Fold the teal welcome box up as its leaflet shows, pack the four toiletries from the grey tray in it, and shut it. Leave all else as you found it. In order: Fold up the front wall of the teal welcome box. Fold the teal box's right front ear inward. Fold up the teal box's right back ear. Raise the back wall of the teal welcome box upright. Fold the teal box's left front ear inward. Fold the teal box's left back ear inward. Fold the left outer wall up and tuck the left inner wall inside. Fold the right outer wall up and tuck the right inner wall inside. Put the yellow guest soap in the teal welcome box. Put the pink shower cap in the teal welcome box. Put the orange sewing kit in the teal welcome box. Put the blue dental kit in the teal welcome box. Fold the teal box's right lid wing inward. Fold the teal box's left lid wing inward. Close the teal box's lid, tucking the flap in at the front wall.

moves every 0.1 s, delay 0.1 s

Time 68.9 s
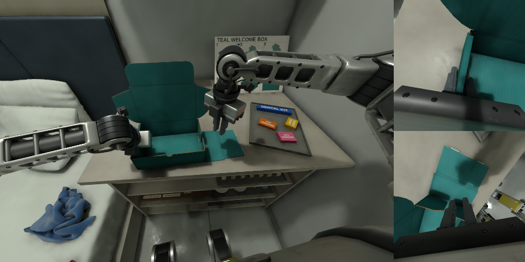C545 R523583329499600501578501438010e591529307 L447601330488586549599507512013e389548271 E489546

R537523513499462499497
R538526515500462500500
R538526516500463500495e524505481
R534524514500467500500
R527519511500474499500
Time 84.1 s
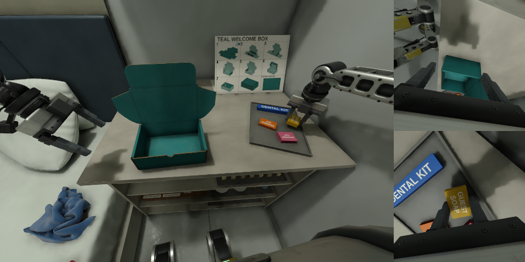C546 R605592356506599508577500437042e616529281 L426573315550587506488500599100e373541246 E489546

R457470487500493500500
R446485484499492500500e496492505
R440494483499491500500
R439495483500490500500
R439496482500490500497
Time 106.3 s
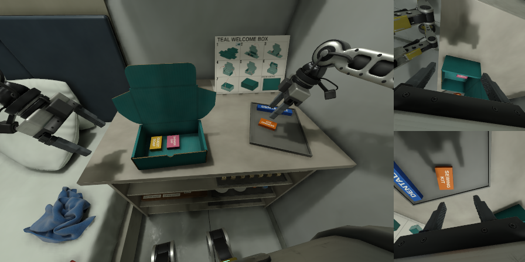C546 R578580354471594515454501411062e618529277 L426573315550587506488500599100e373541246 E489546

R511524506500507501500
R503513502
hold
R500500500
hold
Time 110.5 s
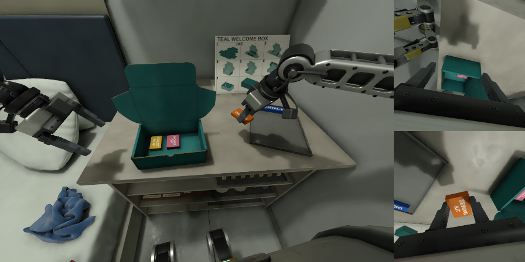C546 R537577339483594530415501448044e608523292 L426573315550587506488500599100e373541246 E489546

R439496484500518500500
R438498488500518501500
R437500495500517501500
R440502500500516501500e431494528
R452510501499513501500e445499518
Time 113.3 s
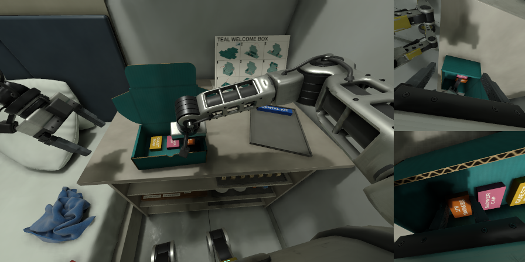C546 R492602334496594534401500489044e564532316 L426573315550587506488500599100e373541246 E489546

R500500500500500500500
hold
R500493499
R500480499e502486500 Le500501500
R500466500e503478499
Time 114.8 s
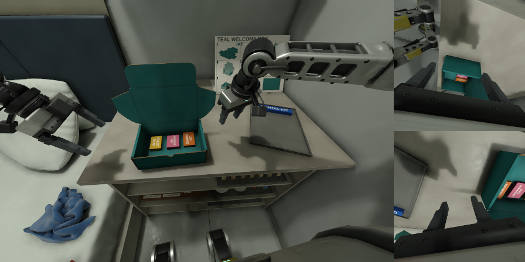C546 R534577342493597522415505448050e603522297 L426573315550586506488500599100e373541246 E489546

R553501534498483495500
R552502535497483494500
R552502535497483494500
R552502535498483495500
R552502535499483495500
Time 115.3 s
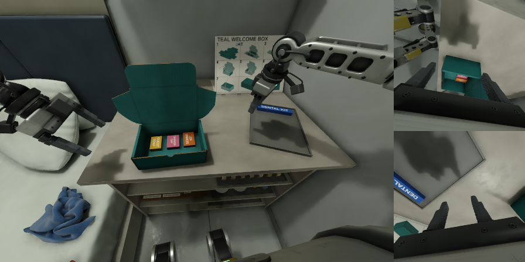C546 R563578360496599515436508424050e607524293 L426573315550587506488500599100e373541246 E489546

R551502535498483495497
R551501535498483495500e486499514
R548502533499484495500e483498515
R544503530499486495500
R539507527499488495500
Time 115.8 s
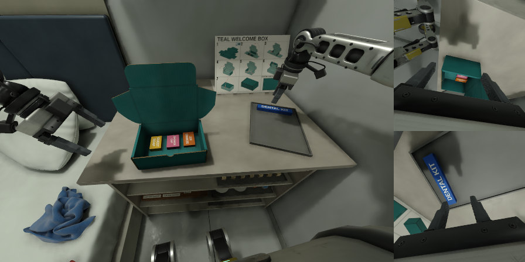C546 R590579377500600510461509409047e600524300 L426573315550587506488500599100e373541246 E489546

R527517520499491496500
R515527512500494498500
R506521506
R501508502501499499500
R499500501
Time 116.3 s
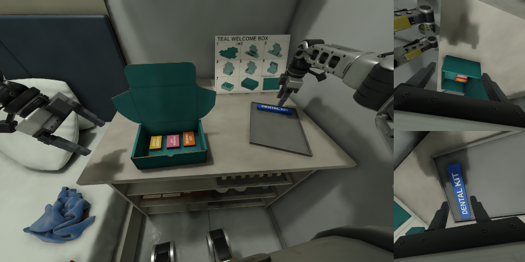C546 R599588383502600509470510405047e592529306 L426573315550587506488500599100e373541246 E489546

hold
R500502501
R500514501
R501529500500500500497
R502533500
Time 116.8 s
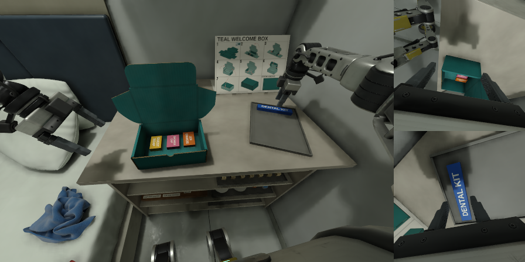C546 R599594383503599510470510405044e591532306 L426573315550587506488500599100e373541246 E489546

R501528500500500500497
R500516500
hold
R500500500
R500500500500500500497
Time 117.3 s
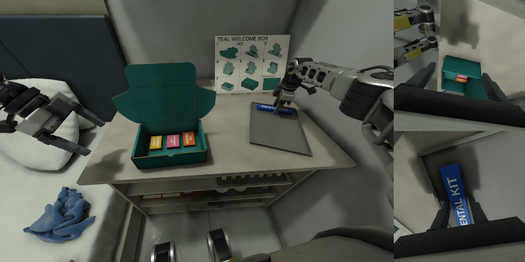C546 R599601383503599510470510405041e590536307 L426573315550587506488500599100e373541246 E489546

hold
R500500500500500500497
hold
R500500500500500500497
hold
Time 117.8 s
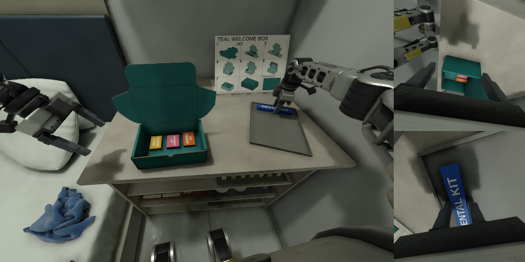C546 R599601383503599510470510405032e590536307 L426573315550587506488500599100e373541246 E489546

R500500500500500500497
hold
hold
R500500500500500500497
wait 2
R500482500
R498464498
R488455490499499500500
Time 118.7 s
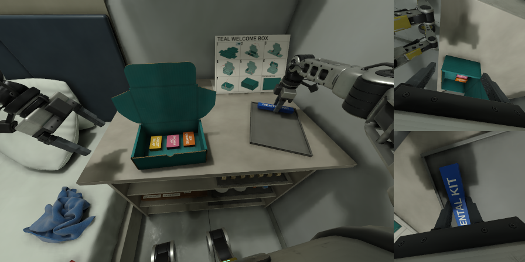C546 R599594383503599510470510405030e592532306 L426573315550587506488500599100e373541246 E489546

R476457481499497500500
R464470473499496500500e526488481
R457486467499495500500
R452495463498495500500
R450496461498495501500
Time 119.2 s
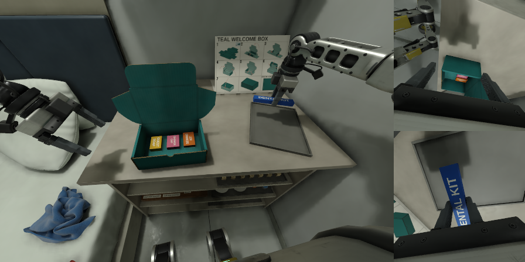C546 R579581368503600508477509403030e604526296 L426573315550587506488500599100e373541246 E489546

R448495460498494501500
R448495460498494501500
R447496460498495501500
R447496461498495501500e493494506
R447495461498494501500
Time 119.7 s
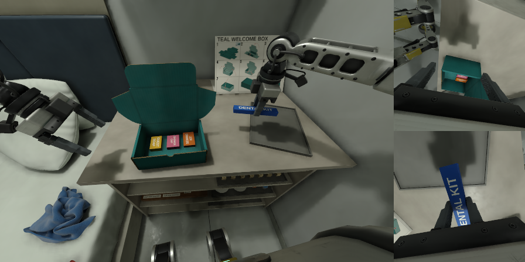C546 R552578347501600506487506401030e604525296 L426573315550587506488500599100e373541246 E489546

R447495461498494500500
R446496463498494500500
R445497466498494501500
R442498469498495501500
R440499473498495500500e456492524
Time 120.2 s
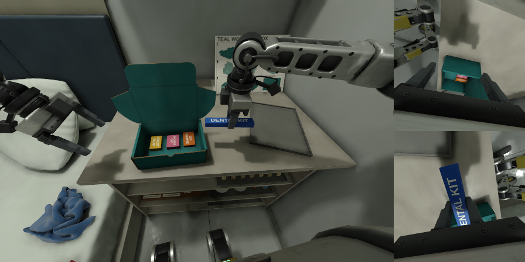C546 R522576329500600504498504400030e591522306 L426573315550587506488500599100e373541246 E489546

R438500479498494500500
R438500483499494500500
R437501486499494501500
R437502488499495501500
R449509490499496501500
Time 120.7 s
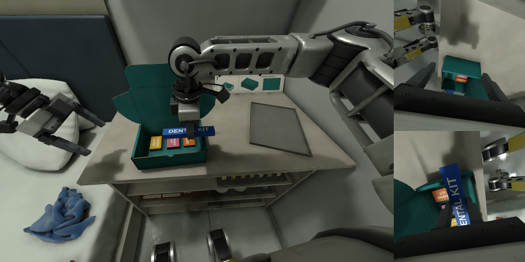C546 R488577320500600501508501400030e560521316 L426573315550587506488500599100e373541246 E489546

R464516493499497501500
R482513497
R494505500500499500500
hold
hold
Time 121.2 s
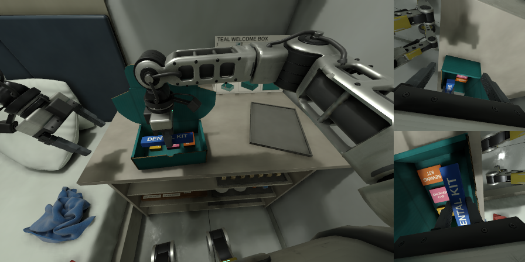C546 R478581318500600500511500401030e550523317 L426573315550587506488500599100e373541246 E489546

R500515500
R500530500
R500541501
R500542501
R501533500
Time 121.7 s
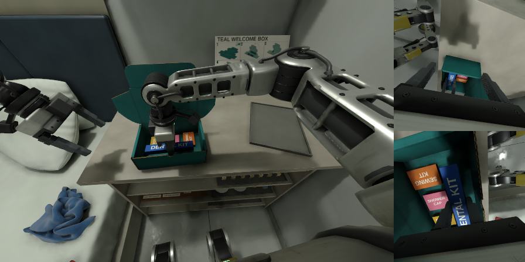C546 R478597318500600500511500401030e549531317 L426573315550587506488500599100e373541246 E489546

R501519500
R500508500
hold
hold
hold
R500500500500500500506
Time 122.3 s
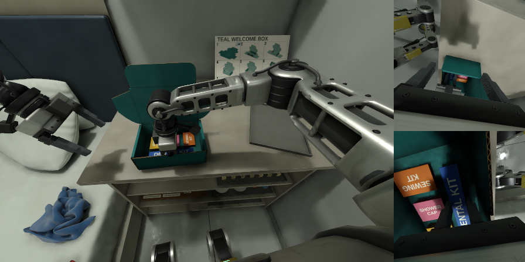C546 R478602318500600500511500401030e549534317 L426573315550587506488500599100e373541246 E489546

hold
hold
hold
R500493500
R500480500
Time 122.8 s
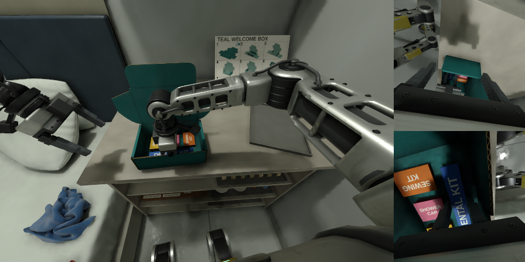C546 R478601318500600500511500401036e549534317 L426573315550587506488500599100e373541246 E489546

R500467500
R500459500
R504458501502494500497e507473499
R511461504505485501500
R518471506507476501496 L506502502
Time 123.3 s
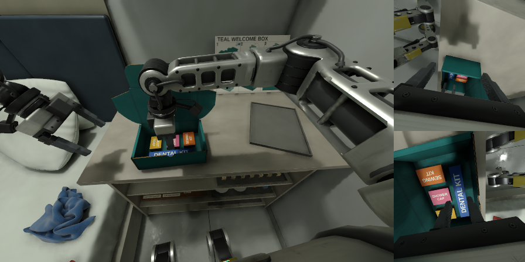C546 R480581319499600504521504402033e553522317 L426573315550587506488500599100e373541246 E489546

R522485508508470501500 L518507506
R524495508509467502496 L530513510
R524498509510467502500 L537516513500501500500
R524498509510467502495 L538516513
R525498510509467503500 L533515512
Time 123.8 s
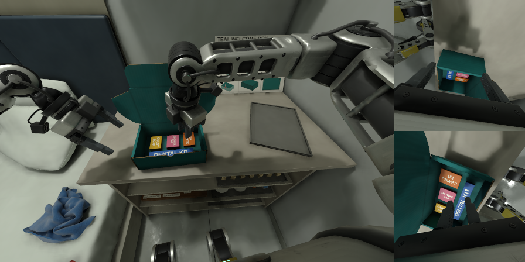C546 R493576323489598518571520433020e571520314 L442580320550587506489500599100e378545256 E489546

R526498511508467504495 L523513508
R528497513508467506500 L511512504
R530497516506468510494 L502511501
R533498519503470513500 L500510500
R535497523499473517500 L500509500
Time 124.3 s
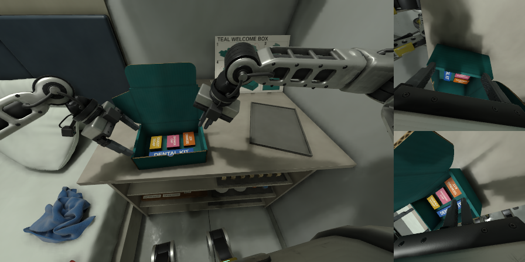C546 R509575331463591517591539487009e598527302 L448585322550586506489500599100e381549259 E489546

R536496528495477520500 L499510500
R533497534493481521491 L499512500500500501500
R521499539494486517500
R507500542496491511500
R492500540499495505500
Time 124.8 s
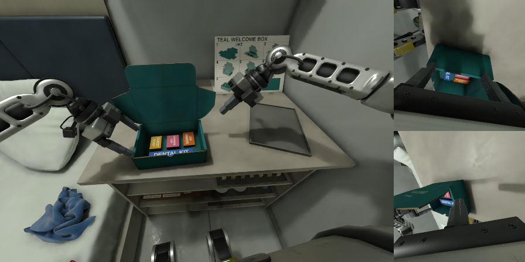C545 R523573349434575494575566507000e603535297 L448586322551586506489500599100e381549259 E489546

R483500532500498501500
R478497516
R480495500
R493496487502500500500
R503498479504500502500
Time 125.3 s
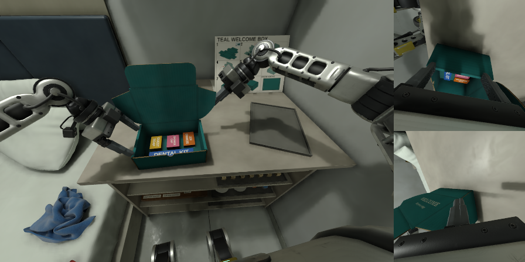C545 R515572355433574493574567510000e596536303 L448585322552585506489500599100e381549259 E489546

R505498476506501503500
R500497476508500502500
R493496475510500501500
R487496474510500500500
R481496474511500497500
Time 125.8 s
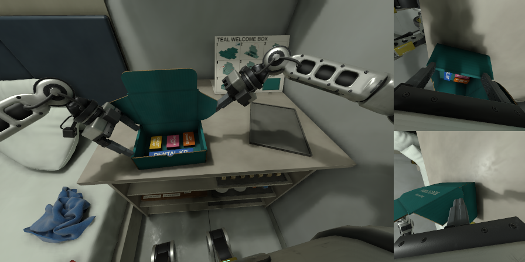C545 R513570341431573506572567520000e607535293 L448585322551586506489500599100e381549259 E489546

R475496479512501494500
R472497485512502493500
R470498492510503492500
R470498499507504490500
R470499505506504488500
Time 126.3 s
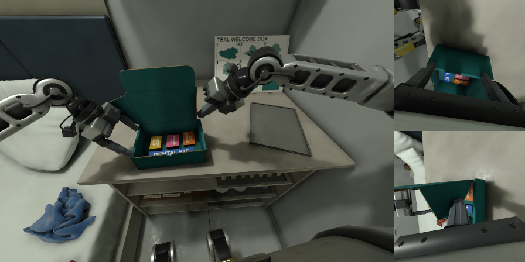C545 R499568334443579524582550528000e599531301 L447585322551586505489500599100e381549259 E489546

R471500513506504487500
R474501520505505487500
R480501526504506487500
R486501526503505489500
R493501516502503494500
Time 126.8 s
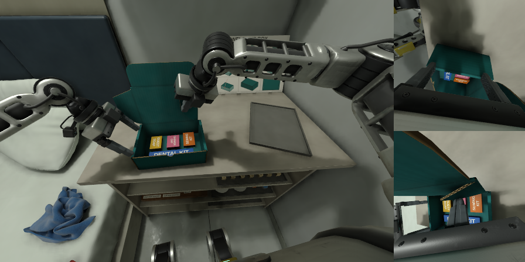C545 R488568344465587534593528523000e578525313 L448585322552586505489500599100e381549259 E489546

hold
hold
hold
hold
R505501489496500500500
R511501476491500500500e513496495
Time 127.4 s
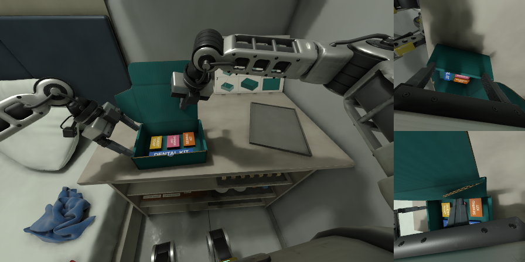C545 R488568345467587535594527522000e577525313 L448585322552585505489500599100e381549259 E489546

R515501465488500499500 Le500500500
R517501459486501499510
R519501463483508501508
R520503471481516502512
R517504484482522503500
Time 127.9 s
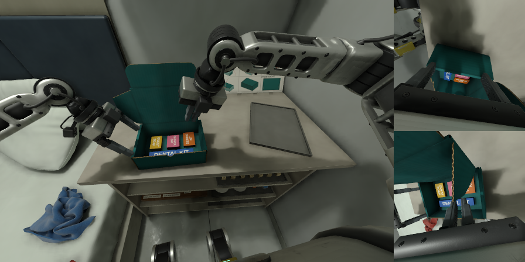C545 R497568326467593515594532507006e587524309 L448585322552585505489500599100e381548259 E489546

R515504494483525504517 L498510500500500503485
R514505499484526504500 L493501499
R514505500484527503508 L488489498502503502482
R513504499485527503500 L485481499510513501500
R514503498485527504509 L484481498518523501488
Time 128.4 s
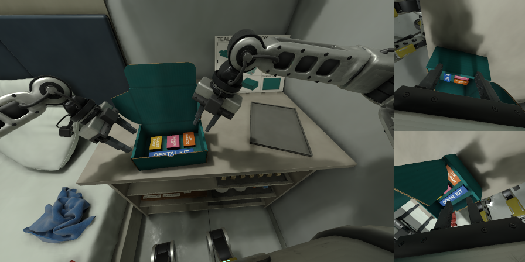C546 R505570322464593502582533454031e595527304 L445582322550586506493497600068e379546257 E489546

R514504498485527504500 L485488498521528502500
R514504499485527504508 L487493499522529502488
R514504499485526504500e515501487 L488495499523530501500
R514504499485526504510 L489495499523530501489
R513504499485527503500 L488495499522530501500
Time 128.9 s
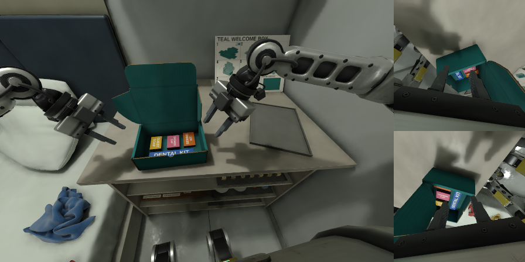C546 R512572322456590496546519413058e604529296 L437577321554583513543459581033e376546250 E489546

R510507501485526503526 L488495499522530501487
R497513508488520503500 L488495499522530501500
R484520514493513502516 L488496502522529501487
R478520516497506501500 L487495513519528499500
R480518514 L487495524514525498495
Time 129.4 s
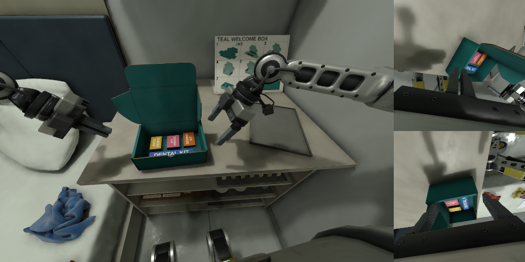C546 R511579325450587495511500401100e602533298 L431574322561578515574437526004e375547248 E489546

R489515509 L490497538506516497500
R496513503 L495500547499506497500
R500511500 L502501548497501499500
R501510500 L508501542
R501510500 L515498526
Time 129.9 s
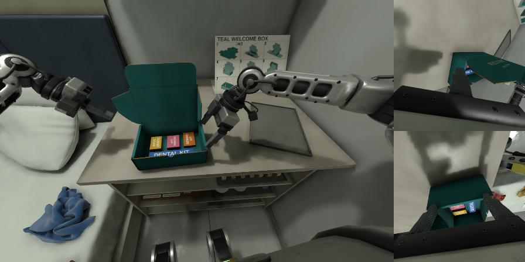C546 R507585328450586495510500401100e599535300 L428573343567574506573432507000e390547271 E489546

R501512500 L520496510
R501512500 L513496493502499500500
L504498480504499500500e480504476
L500498475506499499500
L505497476508500499500
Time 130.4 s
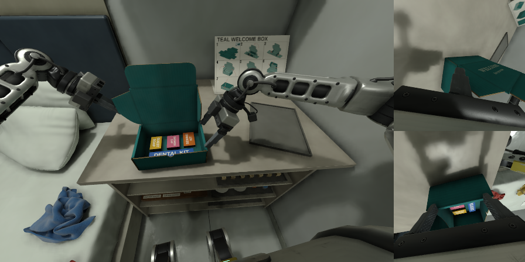C545 R507585329448585494510500401100e600536300 L434571342567574510574433505000e385548266 E489546

L511496477509501500500
L517496477510500503500
L524496480511500505500
L529496484511499507500
L530497491509498509500
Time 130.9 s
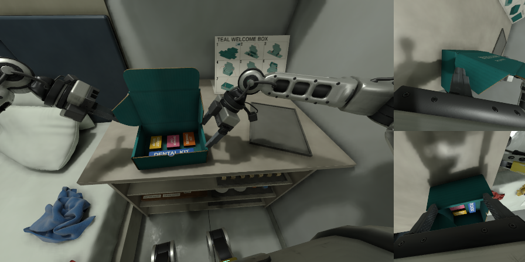C545 R507585329448585494511500401100e600536300 L442569330563574525577437493000e378549254 E489546

L530497498507498511500
L529498505505497512500
L528499511504496512500
L525500518503496513500
L521500525501495513500
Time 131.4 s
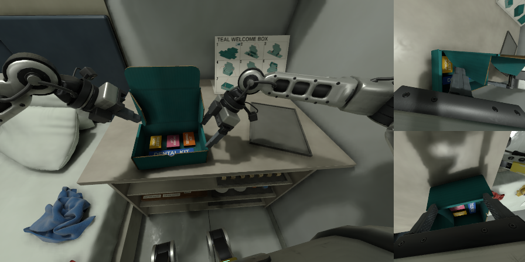C545 R507585329449586494511500401100e600536300 L457568331544581538589456492000e385546266 E489546

L515501529501494513500
L508501529501495512500
L503501519500497508500
L500501508
hold
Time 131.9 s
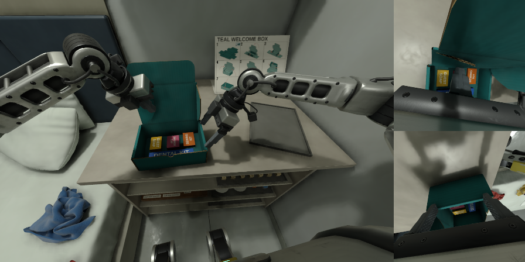C545 R507585329448585494511500401100e599536300 L463568342525588541596474498000e395542278 E489546

hold
L498501489497500499500
L496501475493500498500
L495501463489500498500
L495499457487498497510
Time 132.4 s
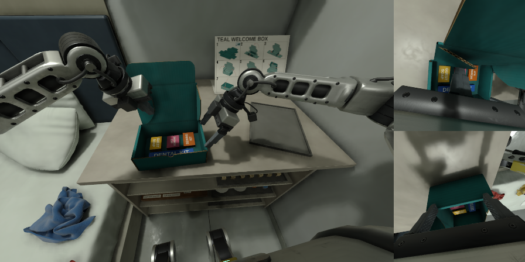C545 R507585329448585494511500401100e600536300 L462568335526590536596472500000e392542275 E489546

L497491460486492498508
L500481468486486499508
L505470484488479501500
L508462498490474503519e519467522
Re499500501 L510459505491471503500e521454521
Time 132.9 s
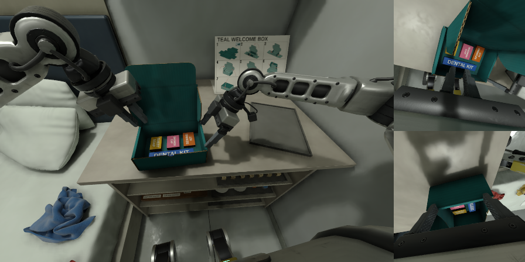C545 R507585329448585494511500401100e600536301 L462558320521596521592473530029e394533278 E489546

L510460507492471503520e521446514
L510460511493471503500e524440508
R502512500 L511460517494471503528e529442505
L511463525497472503500e534450504
L511468532499475502518e537462505
